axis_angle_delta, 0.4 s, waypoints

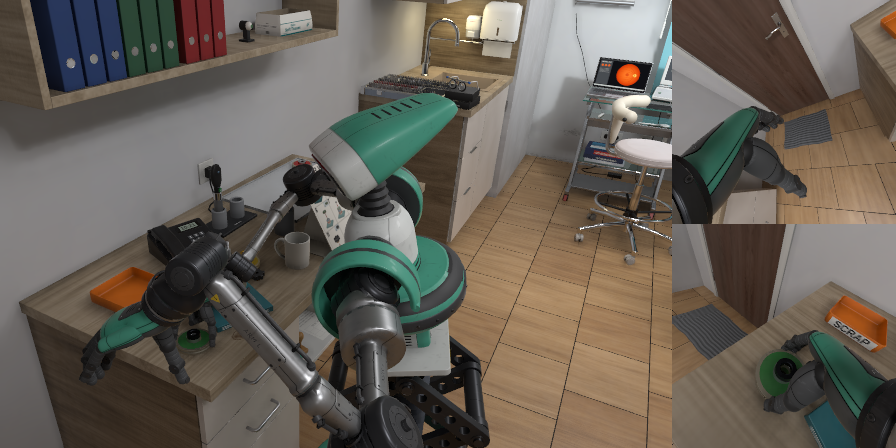R 504 -4 17, 1 35 -94, 100 0 1, 81, tips 16 -1 125, 24 95 126, 7 96 125, -10 43 55, -22 42 50. L 353 480 373, 0 0 -100, -100 0 0, 96, tips 15 12 123, 21 -106 124, 4 -106 125, -13 -107 122, -28 -104 102. Base. Camera 12 1020 914, 12 -88 -46, -99 -15 3

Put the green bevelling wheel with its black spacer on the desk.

right position: -0.1 -0.1 -0.4; rotation: -0.06 1.00 0.00 0.7; gripper: 8.3; thumb: 0.0 -0.1 0.0; index: 0.0 0.1 0.0; middle: 0.0 0.1 0.0; ring: 0.0 -0.1 0.0; little: 0.1 0.0 0.0
left position: 0.1 0.0 0.0
base: 0.0 0.0 0.0
